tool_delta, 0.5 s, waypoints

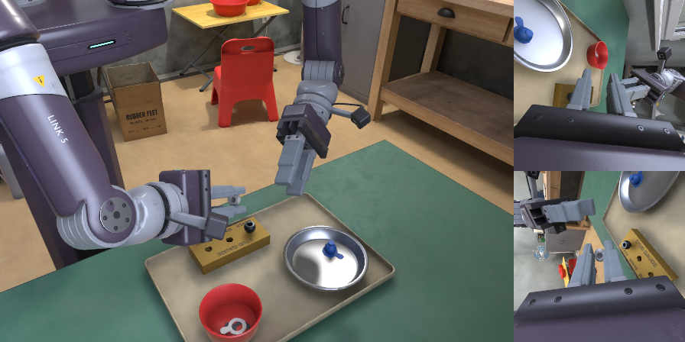R -36 396 470, 61 45 66, 3 81 -58, 17. L 51 396 512, -30 47 -83, -50 -82 -28, 26. Camera 531, 0 59 81, 100 0 0

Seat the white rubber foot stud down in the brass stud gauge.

R474518514458469453483 L526456514547477541500
